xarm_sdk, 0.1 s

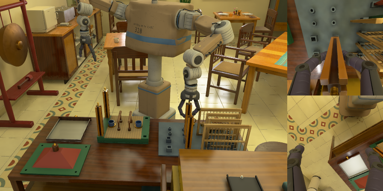R 345 -302 329, -1 -1 -100, 0 100 -1, 126, tips 0 -74 146, 0 74 147. L 361 473 181, 0 0 -100, -57 82 0, 20, tips 0 18 146, 0 -18 146. Base. Camera 1324 953 854, -69 -55 -47, -62 78 -1
right.set_servo_cartesian([345.4, -302.2, 328.6, -179.6, -0.3, -180.0])
right.set_gripper_position(850)
right.move_thumb(0.0, -74.4, 146.1)
right.move_index(0.0, 73.7, 146.7)
left.set_servo_cartesian([360.7, 473.1, 181.3, -179.8, 0.2, -145.0])
left.set_gripper_position(137)
left.move_thumb(0.0, 18.4, 146.1)
left.move_index(0.0, -18.5, 146.2)
base.move(0.0, 0.0, 0.0)

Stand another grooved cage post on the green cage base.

right.set_servo_cartesian([344.8, -302.3, 328.6, -179.7, -0.3, -180.0])
right.move_index(0.0, 73.6, 146.8)
left.set_servo_cartesian([356.8, 448.1, 211.6, -179.9, 0.1, -145.0])
left.set_gripper_position(34)
left.move_thumb(0.0, 12.4, 143.9)
left.move_index(0.0, -10.5, 143.7)
base.move(-0.1, 0.2, 0.0)
